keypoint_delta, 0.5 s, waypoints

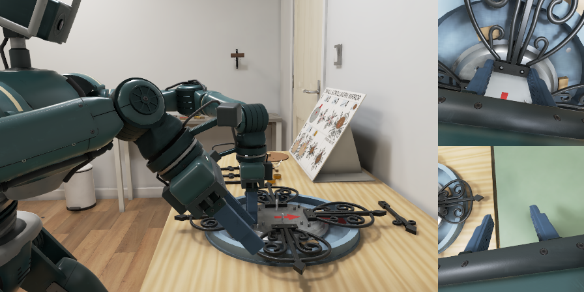R 31 204 441, 64 77 5, 8 0 -100, 59. L 62 311 764, 0 100 0, 2 0 100, 55. Base. Camera 1148, -1 20 98, 100 3 0

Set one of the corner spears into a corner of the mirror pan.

R500500500503500461497500539 L500476501500500505501500496 B500500500
